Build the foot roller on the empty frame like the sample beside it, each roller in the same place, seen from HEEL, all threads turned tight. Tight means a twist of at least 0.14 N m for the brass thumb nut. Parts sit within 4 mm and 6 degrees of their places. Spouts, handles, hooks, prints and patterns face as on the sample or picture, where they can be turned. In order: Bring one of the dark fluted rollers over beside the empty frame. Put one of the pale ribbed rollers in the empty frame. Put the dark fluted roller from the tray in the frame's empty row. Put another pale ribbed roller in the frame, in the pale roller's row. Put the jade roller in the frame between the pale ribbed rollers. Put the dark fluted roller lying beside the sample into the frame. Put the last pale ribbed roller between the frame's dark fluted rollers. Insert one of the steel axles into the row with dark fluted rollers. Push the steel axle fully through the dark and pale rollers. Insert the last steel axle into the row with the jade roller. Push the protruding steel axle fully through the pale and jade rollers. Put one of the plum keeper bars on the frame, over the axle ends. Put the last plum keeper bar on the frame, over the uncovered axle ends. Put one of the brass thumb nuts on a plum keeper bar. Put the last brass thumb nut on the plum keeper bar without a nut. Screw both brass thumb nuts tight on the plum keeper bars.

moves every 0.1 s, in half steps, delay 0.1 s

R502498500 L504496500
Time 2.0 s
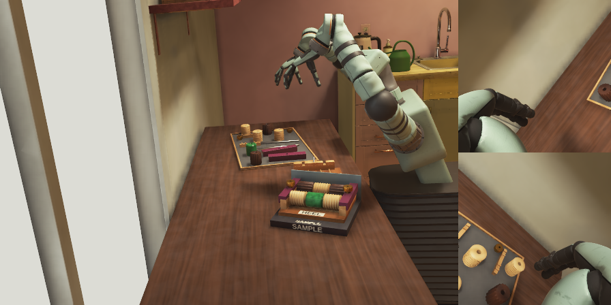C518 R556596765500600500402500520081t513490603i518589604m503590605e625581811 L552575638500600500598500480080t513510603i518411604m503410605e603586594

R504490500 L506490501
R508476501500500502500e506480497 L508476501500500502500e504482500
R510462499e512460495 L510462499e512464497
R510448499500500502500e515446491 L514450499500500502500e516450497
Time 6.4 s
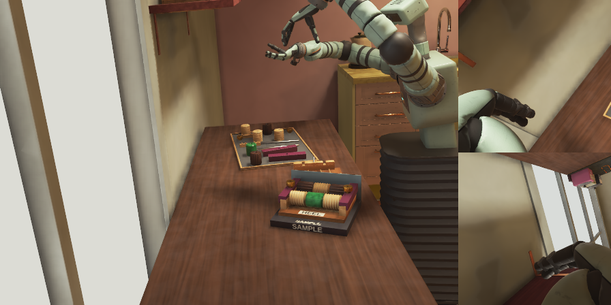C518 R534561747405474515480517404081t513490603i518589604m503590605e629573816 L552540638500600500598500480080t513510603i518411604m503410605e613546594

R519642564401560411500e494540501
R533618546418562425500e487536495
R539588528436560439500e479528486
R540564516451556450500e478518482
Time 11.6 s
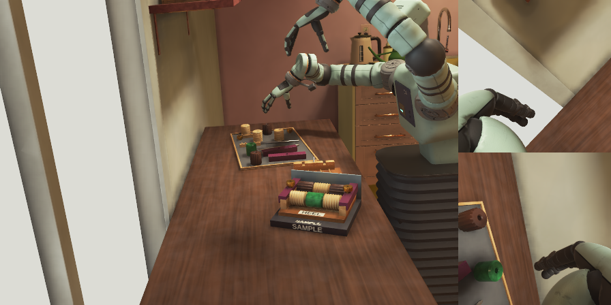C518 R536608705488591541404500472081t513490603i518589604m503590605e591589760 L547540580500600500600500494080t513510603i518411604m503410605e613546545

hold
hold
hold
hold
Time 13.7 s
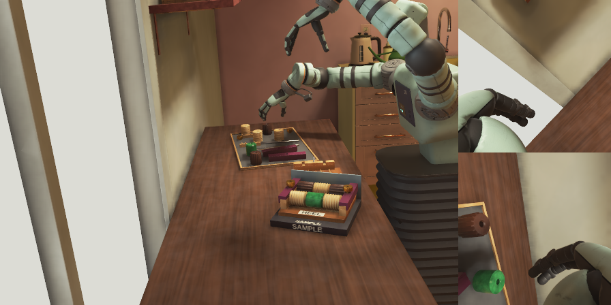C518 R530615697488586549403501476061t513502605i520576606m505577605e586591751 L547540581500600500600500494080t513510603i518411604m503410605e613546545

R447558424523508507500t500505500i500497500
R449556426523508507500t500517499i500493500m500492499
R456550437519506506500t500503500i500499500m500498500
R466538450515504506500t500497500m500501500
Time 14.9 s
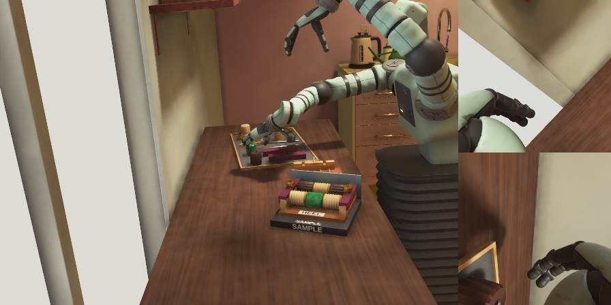C518 R512633674489571570401500485055t513505605i520572606m505573605e579598711 L547540580500600500600500494080t513510603i518411604m503410605e613546545

R503506506
R501516510
R500530514
R498540518500502502500t500503500i500498500m500497500
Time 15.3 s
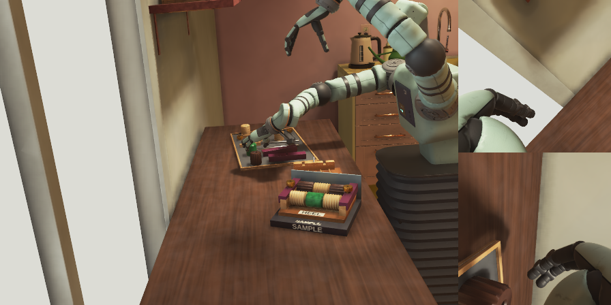C518 R512636675489571570401500485055t513505605i520572606m505573605e579599712 L547540580500600500600500494080t513510603i518411604m503410605e613546545

R498542520t500505500i500496500m500495500
R498536516
R499526512t500505500i500495500m500495500
R503518508t500504500i500495500m500495500
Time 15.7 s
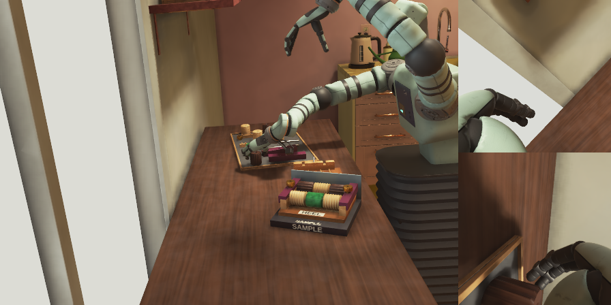C518 R511646679490570570401500485047t513509605i520569606m505569605e580604713 L547540580500600500600500494080t513510603i518411604m503410605e613546545

R503508506t500504500i500495500m500495500
Rt500504500i500495500m500495500
Rt500504500i500495500m500495500
Rt500501500i500499500m500499500
Rt500507499i500497499m500498499
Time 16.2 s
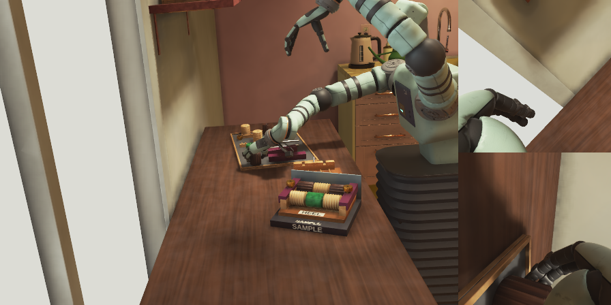C518 R511648679489570570401500485038t513512605i520563606m505563605e580605713 L547540580500600500600500494080t513510603i518411604m503410605e613546545

Rt501514498i500495499m500496499
Rt501518497i499492499m500493498
Rt501516497i499492499e496478497
Rt501517497i499490499m500491498e491458493
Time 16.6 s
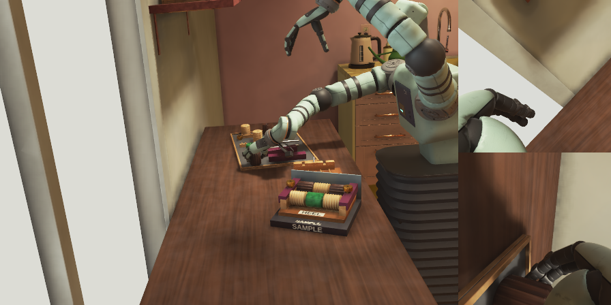C518 R511648679489570570401500485036t513514604i520564605m505563605e580605713 L547540580500600500600500494080t513510603i518411604m503410605e613546545

Ri499490498e493456491
Re495464489
hold
hold
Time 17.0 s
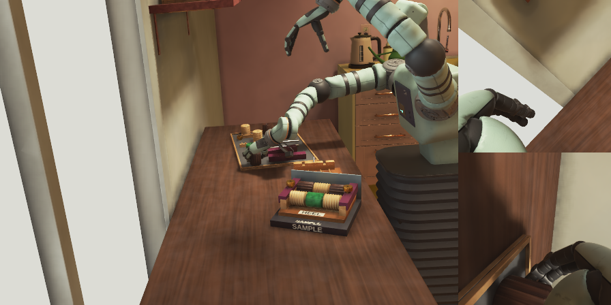C518 R511648679489570570401500485036t513514605i520563605m506562605e578596712 L547540580500600500600500494080t513510603i518411604m503410605e613546545

R504484502498500500500
R506470497496500498500
R516458482484502498500
R528452466472504499500
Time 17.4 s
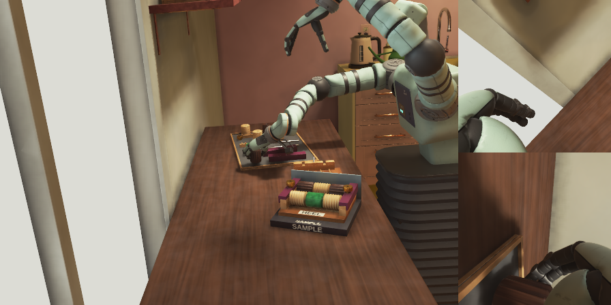C518 R512644678490573568401500486036t513514605i520563605m506562605e578594713 L547540580500600500600500494080t513510603i518411604m503410605e613546545

R536462451460506499500e500478514
R541480441451506498500e502488516
R545488438447506498500
R545490438447506498500
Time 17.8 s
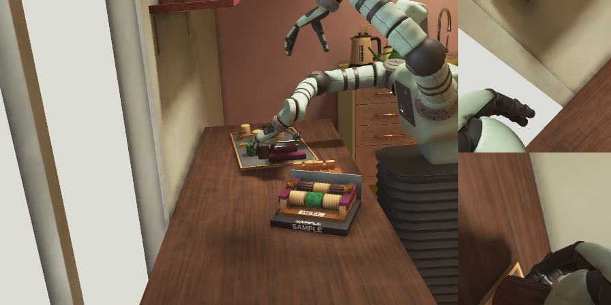C518 R520638665493591542401497490036t513514605i520563605m506562605e578589717 L547540580500600500600500494080t513510603i518411604m503410605e613546545

R545490438447506498500
R545490438445508498500
R545490438447506498500
R545492438447506498500t502517497
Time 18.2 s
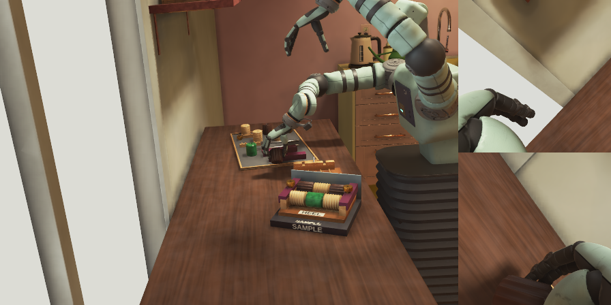C518 R529637650495600502400495497036t513514605i520563605m506562605e578592721 L547540580500600500600500494080t513510603i518411604m503410605e613546545

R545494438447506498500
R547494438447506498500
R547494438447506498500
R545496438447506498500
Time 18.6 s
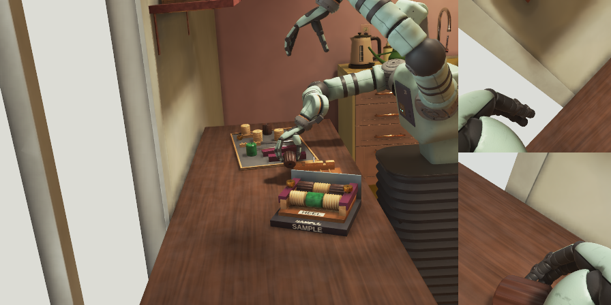C518 R539636634495593463400496504036t513514605i520563605m506562605e579600723 L547540580500600500600500494080t513510603i518411604m503410605e613546545

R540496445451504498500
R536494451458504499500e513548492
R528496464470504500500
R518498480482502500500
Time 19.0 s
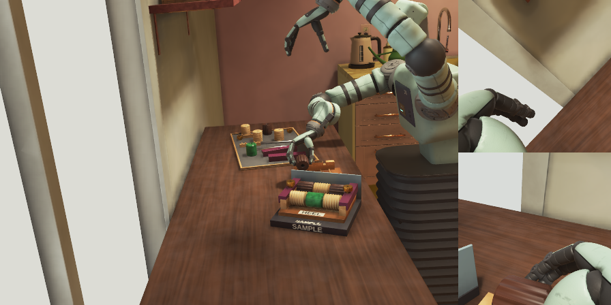C518 R547635621494575434400500508036t513514605i520563605m506562605e582612722 L547540580500600500600500494080t513510603i518411604m503410605e613546545

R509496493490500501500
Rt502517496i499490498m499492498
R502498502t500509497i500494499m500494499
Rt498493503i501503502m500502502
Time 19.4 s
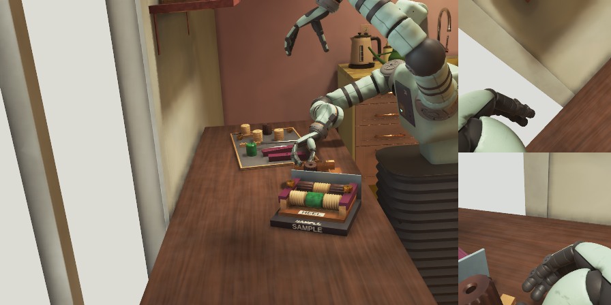C518 R548635619494571430400500509011t515530602i519553604m505554603e583615721 L547540580500600500600500494080t513510603i518411604m503410605e613546545

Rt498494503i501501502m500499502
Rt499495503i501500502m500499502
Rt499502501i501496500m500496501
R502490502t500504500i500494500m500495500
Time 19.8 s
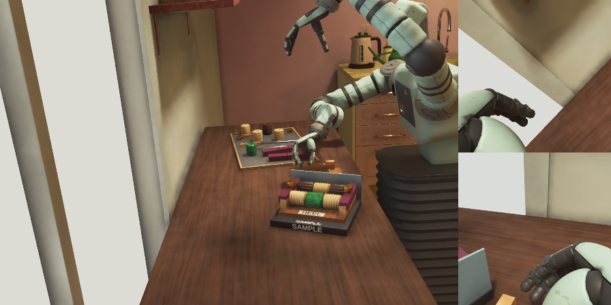C518 R548635619494571430400500509014t513526604i520554606m505552605e583615721 L547540580500600500600500494080t513510603i518411604m503410605e613546545

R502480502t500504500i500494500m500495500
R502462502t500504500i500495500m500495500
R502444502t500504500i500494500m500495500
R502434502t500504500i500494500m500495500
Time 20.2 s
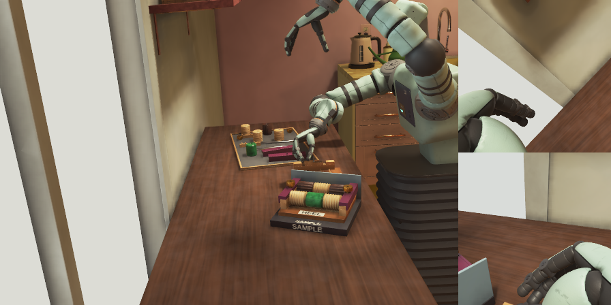C518 R548629619494571430400500509004t513530604i520547606m505547606e583613721 L547540580500600500600500494080t513510603i518411604m503410605e613546545

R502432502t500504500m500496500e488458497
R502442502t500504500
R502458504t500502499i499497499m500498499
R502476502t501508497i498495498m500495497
